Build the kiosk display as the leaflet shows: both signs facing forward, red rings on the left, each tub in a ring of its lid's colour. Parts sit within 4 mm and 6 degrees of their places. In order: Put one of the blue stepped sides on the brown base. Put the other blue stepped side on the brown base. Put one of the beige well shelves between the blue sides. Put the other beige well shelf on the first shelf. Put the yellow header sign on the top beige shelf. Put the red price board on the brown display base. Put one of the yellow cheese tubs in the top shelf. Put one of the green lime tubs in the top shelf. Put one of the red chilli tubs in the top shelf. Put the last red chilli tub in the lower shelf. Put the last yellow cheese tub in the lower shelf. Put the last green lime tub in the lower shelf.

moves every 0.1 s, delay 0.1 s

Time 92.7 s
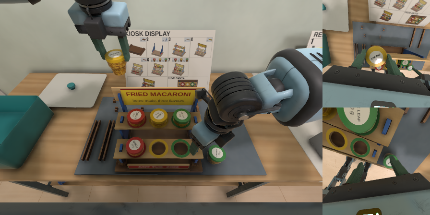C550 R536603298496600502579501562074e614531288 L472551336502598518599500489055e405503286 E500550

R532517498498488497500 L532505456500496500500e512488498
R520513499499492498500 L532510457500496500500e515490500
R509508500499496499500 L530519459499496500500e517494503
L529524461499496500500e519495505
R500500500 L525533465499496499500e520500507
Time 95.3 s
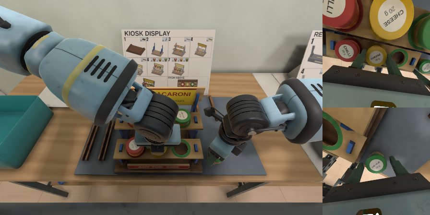C550 R546617298499600500570501572074e619538285 L498607301500598520600500502055e432515299 E500550

hold
R500499500500500500460 L500501500500500500510
R500499500500500500460 L500501500500500500508
R500500500501500500460 L500500500
R500500500501500500460
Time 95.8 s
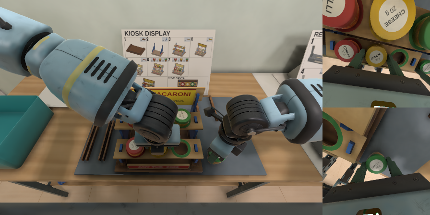C550 R546617298499600500570500572055e620538285 L498607301500598520600500502063e432516299 E500550

R500499500500501500490 L500498500
R500491500500503500490e501492499 L500488500
R500481500500506500490 L499476500
R500470499500511500500 L493464499
R499464499499516500500 L486457498500500500511
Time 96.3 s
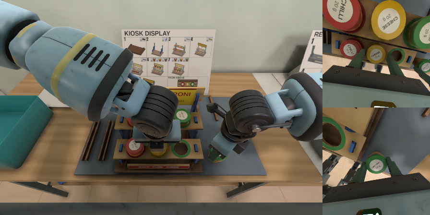C550 R546609298499600501576500564055e620534283 L497598301500598520600500502063e428510296 E500550

R494462501499518500500 L475458497499500500500
R486465502500519500500e489479505 L465464496e460480479
R474474503500519500500e477481515 L458470496
R465484503500519500500e467486522 L454476495
R460493504500519500500e463489524 L452481494499499501500
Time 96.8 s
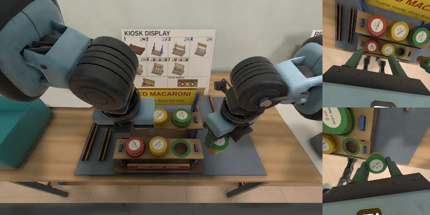C550 R536593298499600500594500534055e612524288 L478578298500598520600499502074e405501284 E500550

R460498505500519500500 L451484495
R462503505500518500500 L452488495498500501500
R465506504500516501500 L455490495
R476509502500512501500 L464493495e463521477
R488512501500507501500 L476496497500500500500
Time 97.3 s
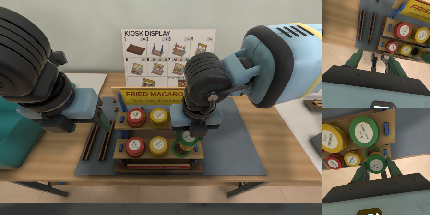C550 R518595300500600500600500503055e594524298 L454572295500598518600500502074e380508268 E500550

R497508501 L489499499
L497500500
hold
R500500500
L500500500
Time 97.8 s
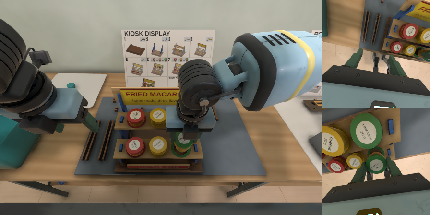C550 R516597301499600500600501501055e593525299 L451572295500598518600500502074e377510266 E500550

hold
R500501500
R499506500501500500500
R498511500502500500500
R499516500
R500519500
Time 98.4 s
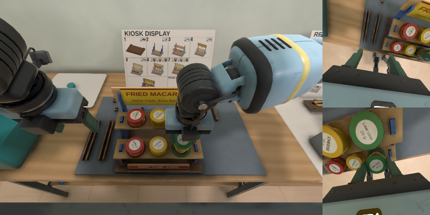C550 R516601301499600502600501501055e592527299 L451572295500598518600500502074e377510266 E500550

R500518500
R500513501
R500508501
R500504500500500500510
R500502500500500500508
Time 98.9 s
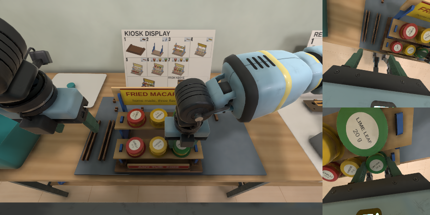C550 R516608301499600502600501501055e591531300 L451572295500598518600500502074e377510266 E500550

hold
hold
R500498500
R500489499e502489498
R501479499501500500500
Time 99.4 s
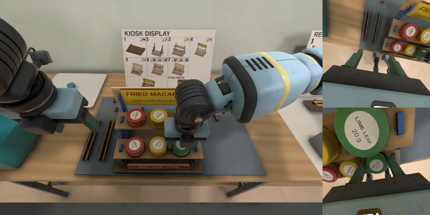C550 R516608301499600502600501501063e591529300 L451572295500598518600500502074e377510266 E500550

R506470499502500500500
R514465498503500500511
R523463496504500500500
R530465495505500500500
R534468493505500499500
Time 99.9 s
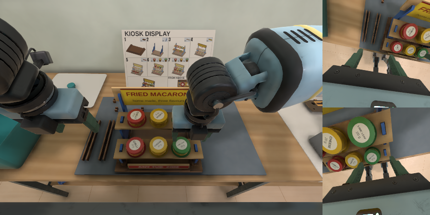C550 R523590300499600507600501501074e602519293 L451572295500598518600500502074e377510266 E500550

R536471493505500499500e536484471
R536473493504500500500
R534476493504500500500
R526482495503500499500
R517488497502501499500
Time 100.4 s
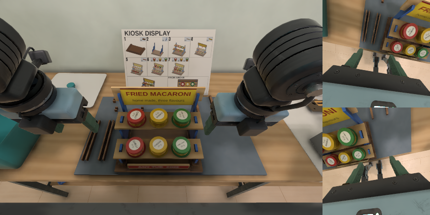C550 R542575296498599516600502502074e620515277 L451572295500598518600500502074e377510266 E500550

R508494499
hold
hold
hold
hold
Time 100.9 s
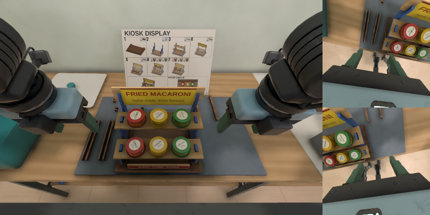C550 R545573296499598517600501501074e622515275 L451572295500598518600500502074e377510266 E500550

hold
hold
hold
hold
hold
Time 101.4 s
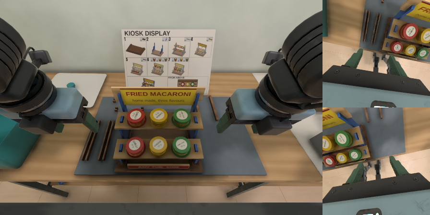C550 R545573296499598517600501501074e622515275 L451572295500598518600500502074e377510266 E500550

done
